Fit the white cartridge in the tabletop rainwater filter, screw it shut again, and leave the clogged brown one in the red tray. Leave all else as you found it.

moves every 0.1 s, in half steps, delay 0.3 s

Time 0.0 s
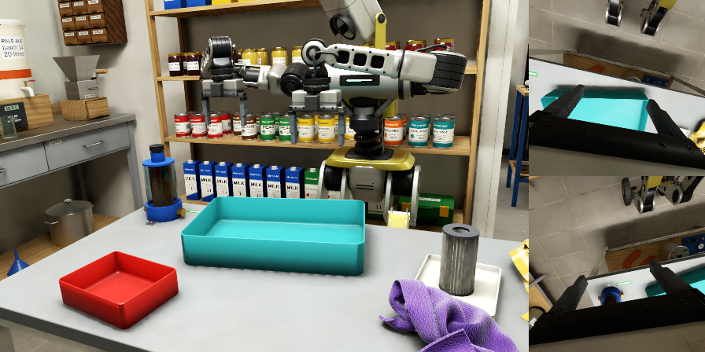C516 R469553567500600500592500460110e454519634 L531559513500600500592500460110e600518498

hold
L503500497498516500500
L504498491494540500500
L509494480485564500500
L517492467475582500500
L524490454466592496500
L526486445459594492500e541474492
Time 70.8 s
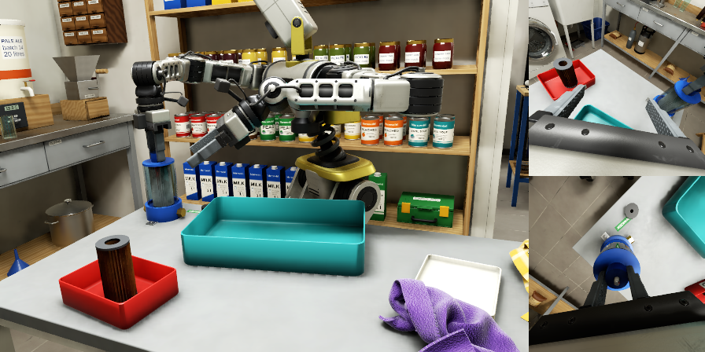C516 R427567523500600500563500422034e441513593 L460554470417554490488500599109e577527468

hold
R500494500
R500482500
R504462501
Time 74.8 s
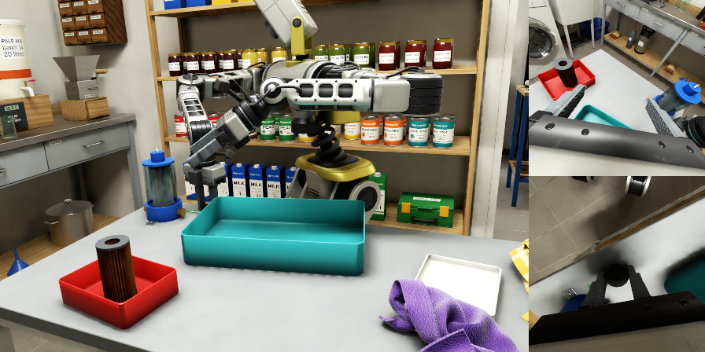C516 R457606526500600500580500440037e441529593 L460554470417554490488500599109e577527468

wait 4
R500486500
R500470500
R498444500
R500424500
R500410500
R500404500
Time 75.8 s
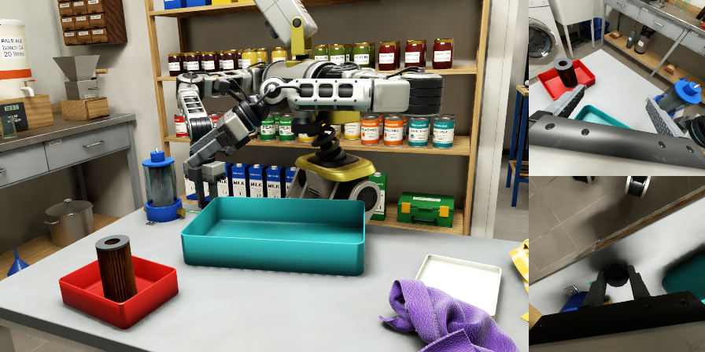C516 R457602526500600500580500440037e440527593 L460554470417554490488500599109e577527468

R500400500
R500400500
R496402499500498500500e509446506
R490404498500496500500
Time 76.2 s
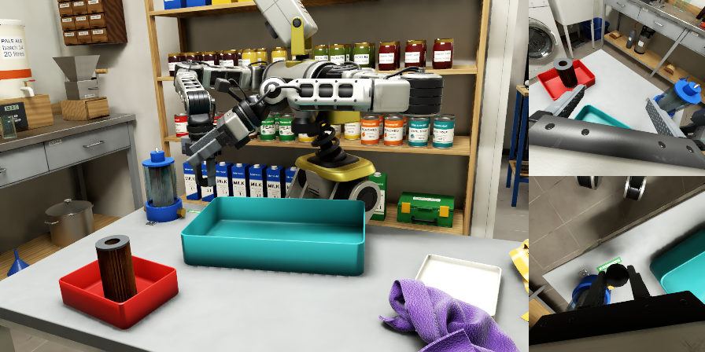C516 R457584526500600500580500440037e439517595 L460554470417554490488500599109e577527468

R468414496500496500500
R442432494
R419458492500498500500
R407482491500496500500
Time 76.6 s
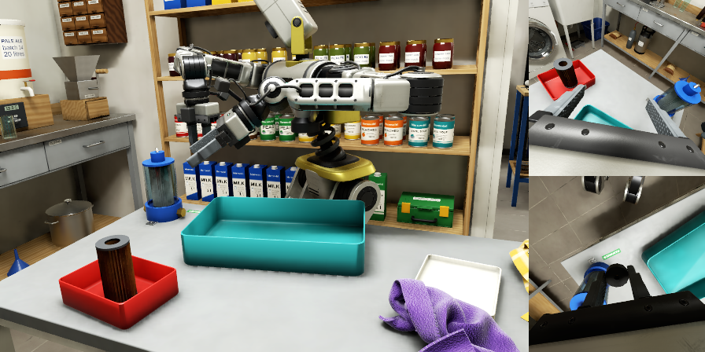C516 R456562526500600500581500441037e441506597 L460554470417554490488500599109e577526468

R407498491500496502500
R418506490500496502500
R446516493
R476524498500498502500
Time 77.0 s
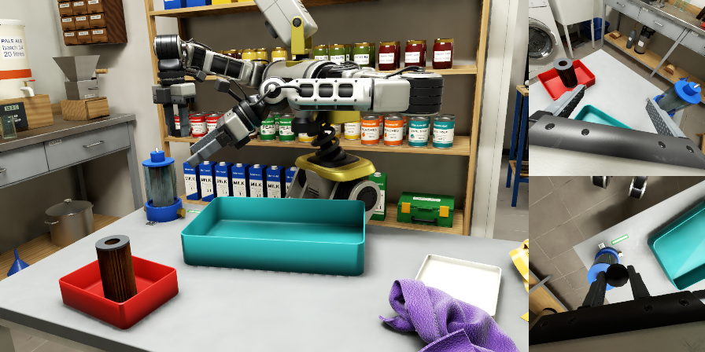C516 R440552524501600500582499443037e442504596 L460554470417554490488500599109e577526468

R492516498500498502500
hold
hold
hold
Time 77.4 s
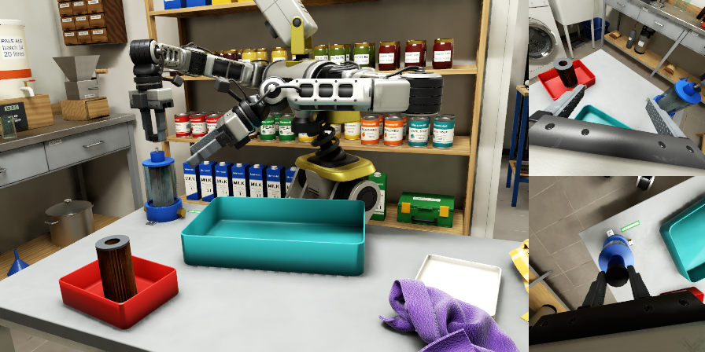C516 R428555523500600500583500445037e443507593 L460554470417554490488500599109e577526468

R500502500
R502506500
R502510500
R500512500
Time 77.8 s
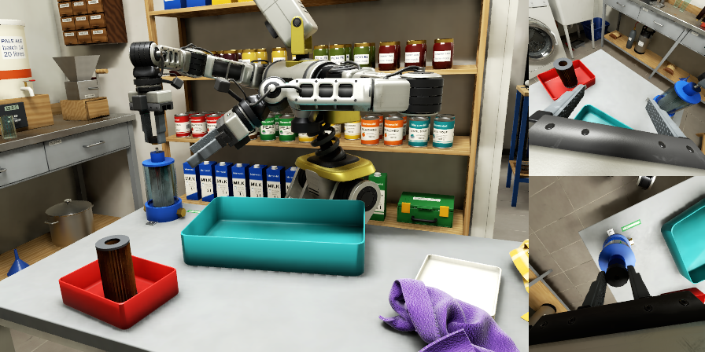C516 R427555523500600500584500445037e443508593 L460554470417554490488500599109e577526468

R500512500
R500512500
R500510502
R500510502
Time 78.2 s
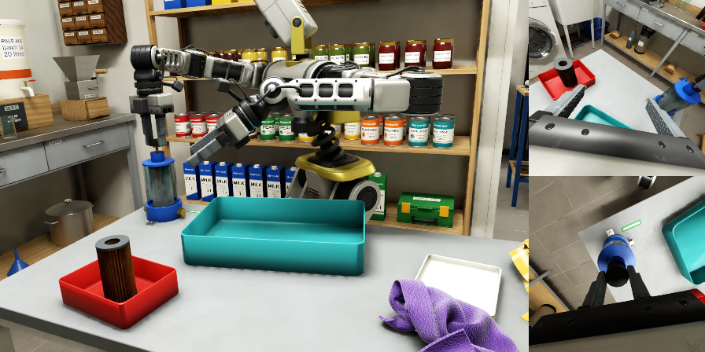C516 R428558523500600500584500445037e443509593 L460554470417554490488500599109e577526468

R500508500
hold
hold
R500504500500518500500
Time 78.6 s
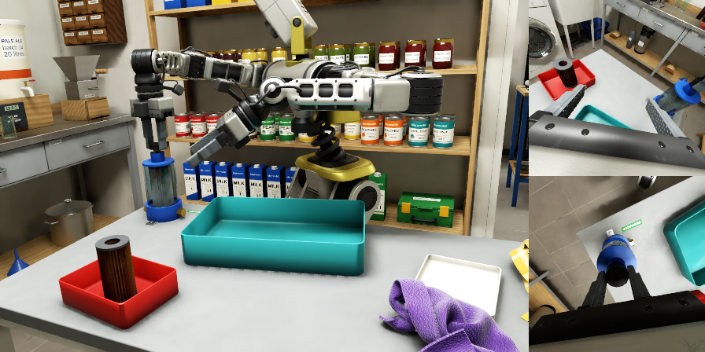C516 R428560523500600500584500445037e442510594 L460554470417554490488500599109e577526468

R500504500500542500500
R500504500500576500500
R500504500500604500500
R500504500500616500500
R500504500500618500500
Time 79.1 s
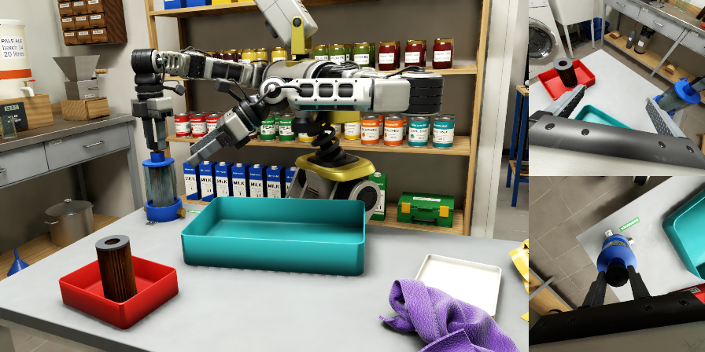C516 R428560523500600500575500434037e442510594 L460554470417554490488500599109e577526468

R500504500500618498500e505488497
R500504500500620498500
R500504500500620500500
R500504500502618500500
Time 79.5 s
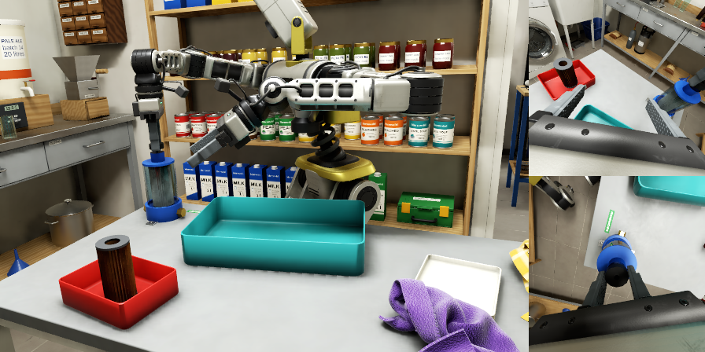C516 R428560523500600500503500400037e442509594 L460554470417554490488500599109e577526468

R500504500500618500500
R500504500500620500500
R500504500500620498500
R500504500500618500500
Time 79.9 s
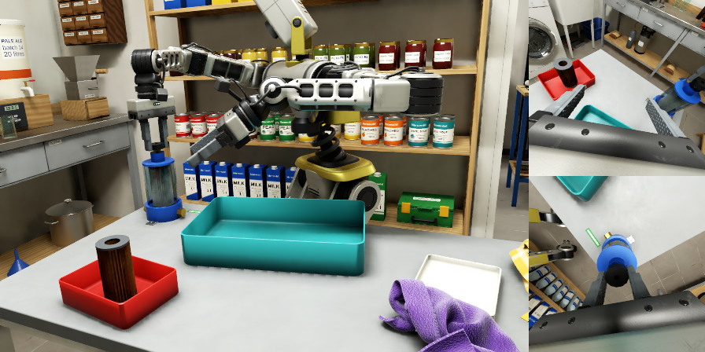C516 R428560523500600500425500434037e443506593 L460554470417554490488500599109e577527468

R500504500500618498500
R500504500500618498500
R500504500500620500500e507486498
R500504500500620500500
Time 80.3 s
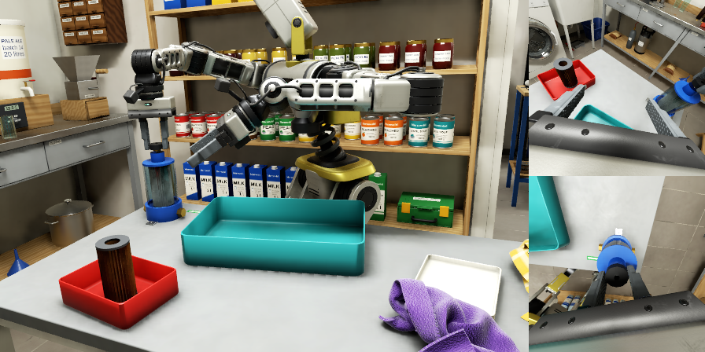C516 R428560523500600500401500516037e444505594 L460554470417554490488500599109e577526468

R500504500500618498500
R500504500500618498500
R500504500500618500500
R500504500500618500500
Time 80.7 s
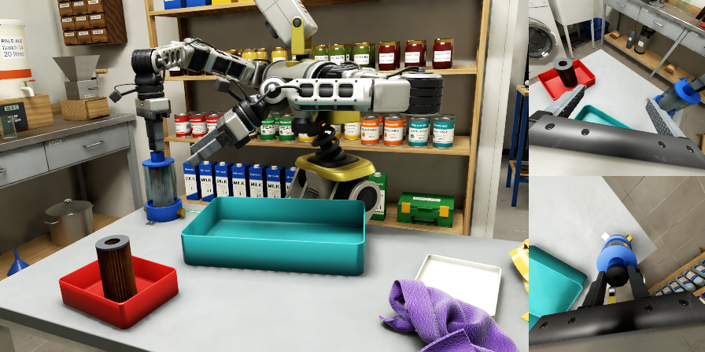C516 R428560523500600500450500587037e445502593 L460554470417554490488500599109e577526468

R500504500500618500500
R500504500500620500500
R500504500500620500500e512486493
R500504500500610500500
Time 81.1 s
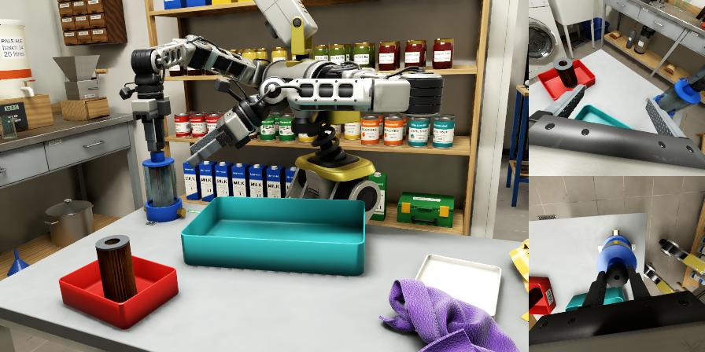C516 R428560523500600500535500594037e446500593 L460554470417554490488500599109e577526468

R500504500500568500500
R500504500500526500500
hold
hold
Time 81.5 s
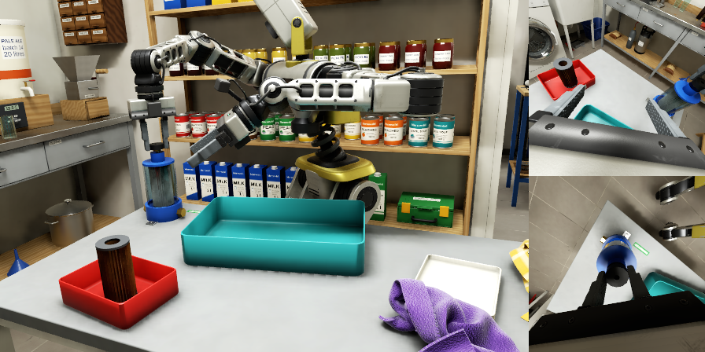C516 R428560523500600500594500534037e449497592 L460554470417554490488500599109e577527468

R500500500
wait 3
R498502500500480500512
R498504500500456500500
R500502500500424500500
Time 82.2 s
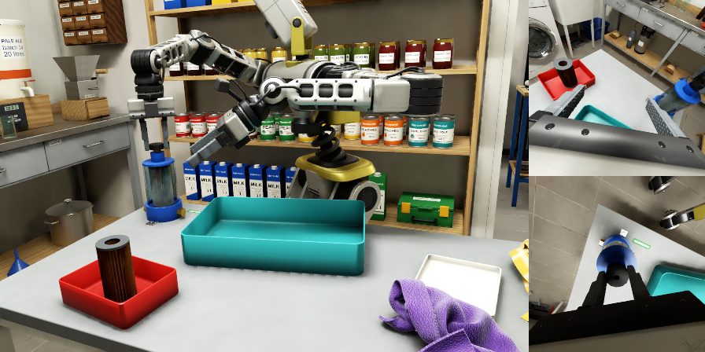C516 R428560523500600500597500523037e449497592 L460554470417554490488500599109e577527468

R500500500500396500500
R500500500500382500500
R500500500500380500500
R500500500500380500500
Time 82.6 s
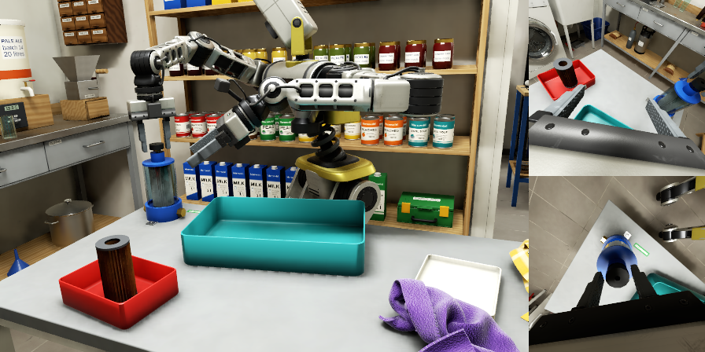C516 R427560523500600500585500553049e448498592 L460554470417554490488500599109e577527468

R500500500500382500500
R500500500500382500500
R500500500500380500500
R500500500500380500500
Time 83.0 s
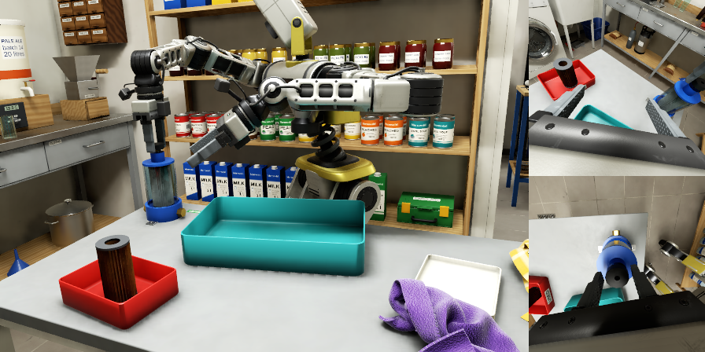C516 R427560523500600500512500599049e446501593 L460554470417554490488500599109e577527468

R500500500500380500500
R500500500500380500500e498504501
R500502500500380500500
R500500500500380500500
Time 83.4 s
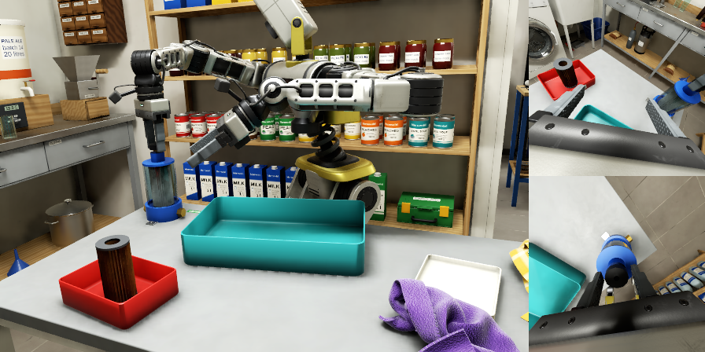C516 R428560523500600500430500571049e444504593 L460554470417554490488500599109e577527468

R500500500500382498500
R500500500500382498500
R500500500500380500500
R500500500498380500500
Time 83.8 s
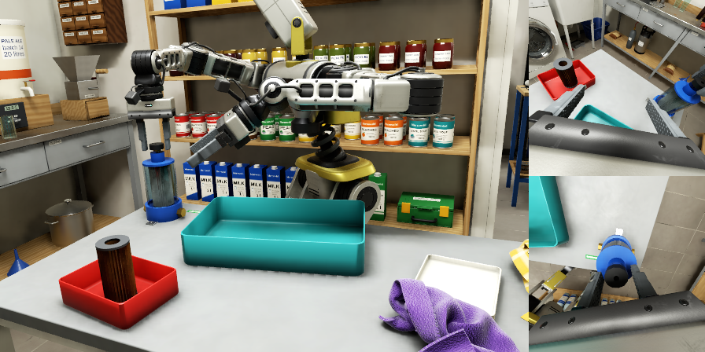C516 R427560523500600500401500489049e444506593 L460554470417554490488500599109e577527468

R500500500498380500500
R500502500500380500500
R500500500500380500500
R500500500500382500500
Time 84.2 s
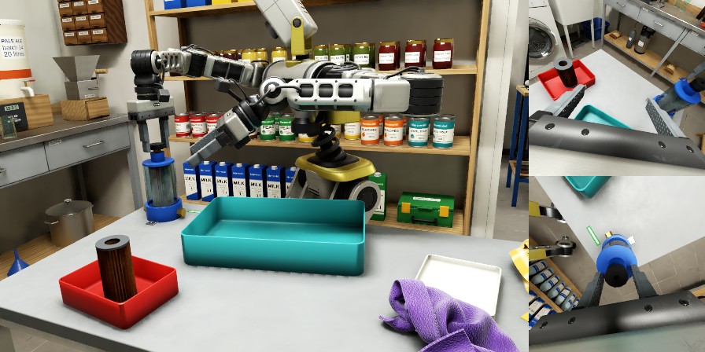C516 R428560523500600500446500416049e443508594 L460554470417554490488500599109e577527468

R500500500500382500500
R500500500500380500500e500500498
R500500500500392500460
R500500500500450500460
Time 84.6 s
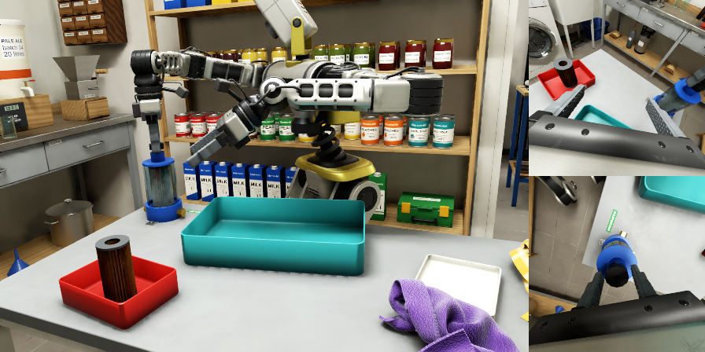C516 R427560523500600500532500405049e442510594 L460554470417554490488500599109e577527468

R500500500500516500462
R498502500500572500500
R498502500500604500500
R500502500500618500500
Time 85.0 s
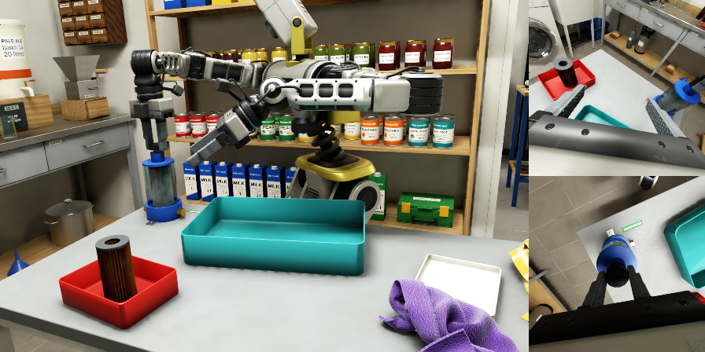C516 R428560523500600500585500447037e442510593 L460554470417554490488500599109e577526468

R500502500500620500500
R500502500502620500500
R500502500502620500500
R500502500500620500500
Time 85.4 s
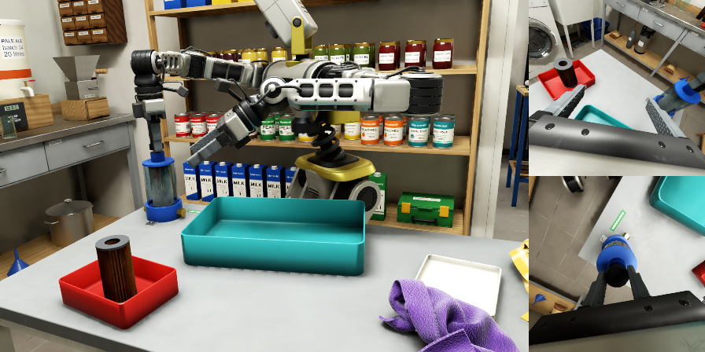C516 R428560523500600500532500405037e442509594 L460554470417554490488500599109e577526468

R500502500500620500500e504486499
R498502500502620500500
R498502500500618500500
R498502500500618500500
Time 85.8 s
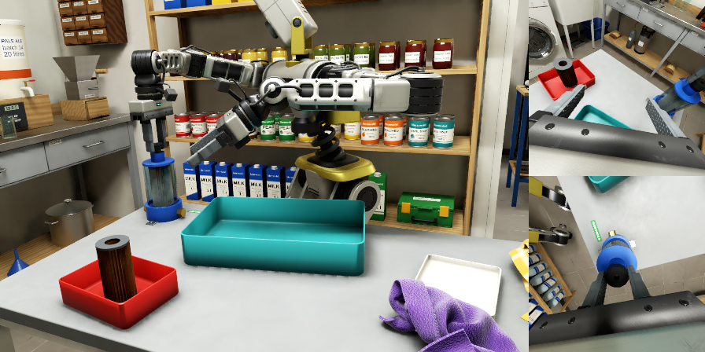C516 R428560523500600500446500416037e442508594 L460554470417554490488500599109e577526468

R498502500500620500500
R498502500500620500500
R498502500500620500500
R498502500500620500500
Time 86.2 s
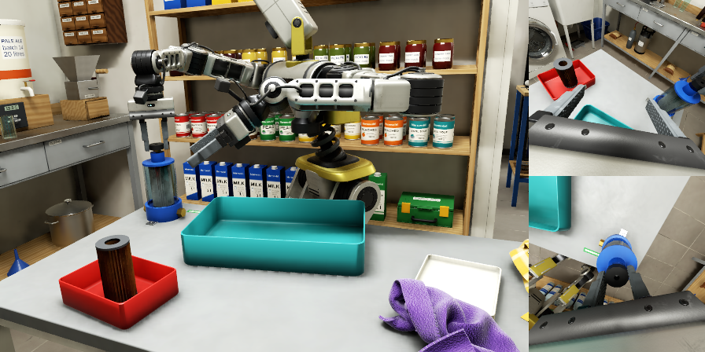C516 R428560523500600500401500489037e444506594 L460554470417554490488500599109e577527468

R498502500500620500500
R498502500500620500500e509486496
R498502500500620500500
R498502500500620500500
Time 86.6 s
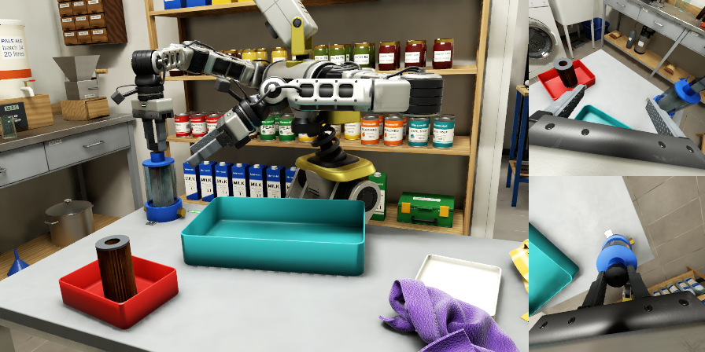C516 R428560523500600500430500571037e444504593 L460554470417554490488500599109e577527468

R498502500500620500500
R498502500500620500500
R498502500500620500500
R498502500500620500500
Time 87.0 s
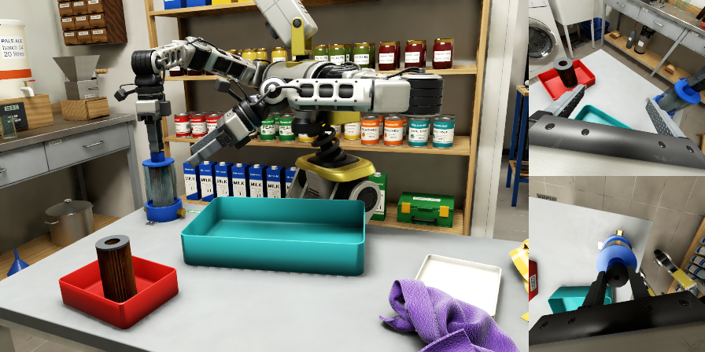C516 R428560523500600500512500599037e446501593 L460554470417554490488500599109e577527468

R498502501500612500500
R498502501500570500500
hold
R498500501500504500500
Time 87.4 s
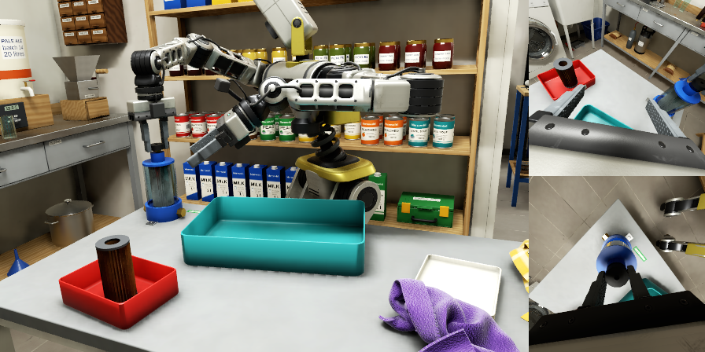C516 R428560523500600500585500552037e448499592 L460554470417554490488500599109e577527468

hold
hold
R498500501500480500512
R498500501500454500500
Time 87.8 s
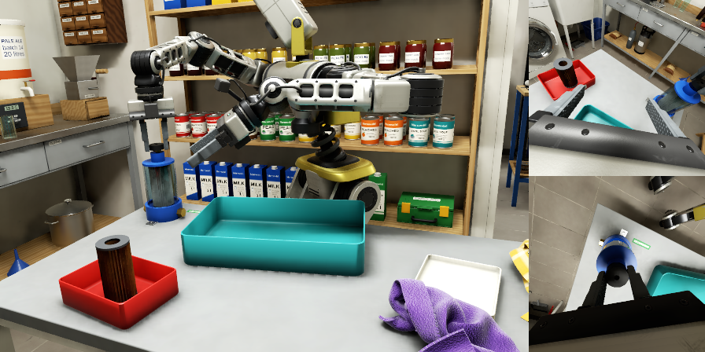C516 R428560523500600500597500523037e448498592 L460554470417554490488500599109e577527468

R500500500500422500500
R500500500500396500500e496504501
R500502500500382500500
R500502500500380500500
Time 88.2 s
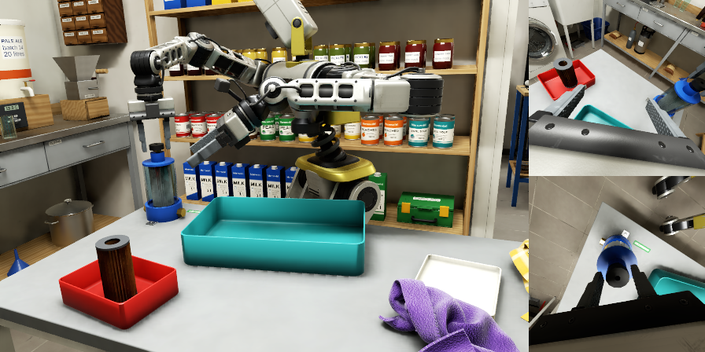C516 R427560523500600500593500538049e448499592 L460554470417554490488500599109e577527468

R502500500500380500500
R500498498500380500500
R500500500500380500500
R500500500498382500500
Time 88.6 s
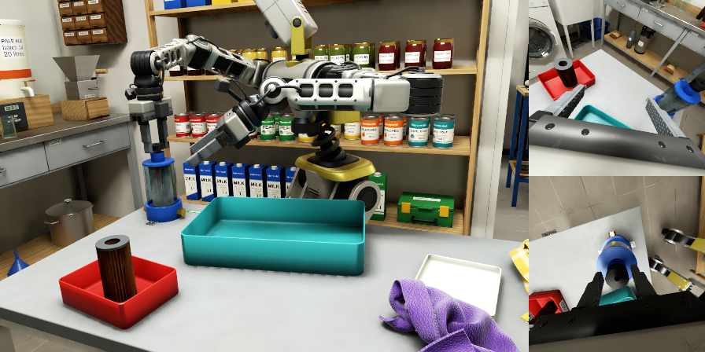C516 R427561523500600500534500594049e446501592 L460554470417554490488500599109e577526468

R500500500500382500500
R500500500500380500500
R500500498500380500500
R500502500500380500500
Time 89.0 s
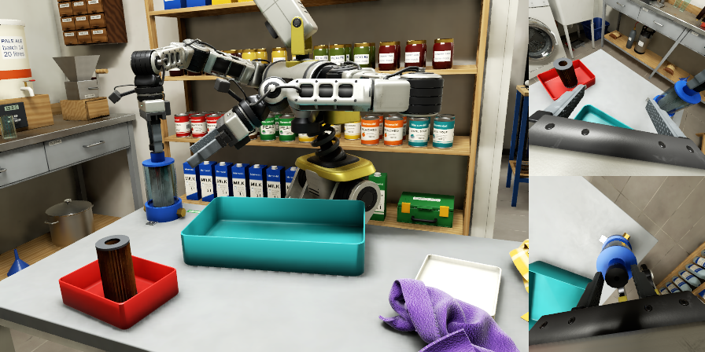C516 R427560523500600500448500585049e445503593 L460554470417554490488500599109e577527468

R500500500500380500500
R500500500500380500500
R500500500500380500500e498506500
R500500500500380500500
